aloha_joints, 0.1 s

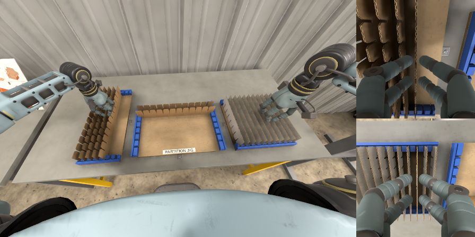R joints 23 97 -20 123 -83 89 120, 364 -378 202, -1 0 -100, -1 100 0, 9, tips 19 -12 131, 19 13 131, -19 13 131, -19 -13 131. L joints 78 59 -87 89 -96 83 -59, 508 326 98, 0 0 -100, 0 -100 0, 8, tips 19 13 131, 19 -12 131, -19 -12 131, -19 12 131. Torso joints 738. Base. Head -4 57. Camera 123 -5 593, 54 -4 -84, -7 -100 0
[1.362, 1.022, -1.519, 1.556, -1.680, 1.446, -1.029, 0.08, 0.019, 0.013, 0.131, 0.019, -0.012, 0.131, -0.019, -0.012, 0.131, -0.019, 0.012, 0.131, 0.396, 1.687, -0.349, 2.149, -1.449, 1.554, 2.098, 0.08, 0.019, -0.012, 0.131, 0.019, 0.013, 0.131, -0.019, 0.013, 0.131, -0.019, -0.013, 0.131, 0.738, 0.000, 0.000, 0.000, -0.070, 0.997]

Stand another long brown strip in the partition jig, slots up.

[1.351, 1.015, -1.548, 1.547, -1.686, 1.407, -1.026, 0.08, 0.019, 0.013, 0.131, 0.019, -0.012, 0.131, -0.019, -0.013, 0.131, -0.019, 0.013, 0.131, 0.395, 1.686, -0.349, 2.149, -1.450, 1.553, 2.098, 0.08, 0.019, -0.012, 0.131, 0.019, 0.013, 0.131, -0.019, 0.013, 0.131, -0.019, -0.013, 0.131, 0.739, 0.000, 0.000, 0.000, -0.071, 0.997]
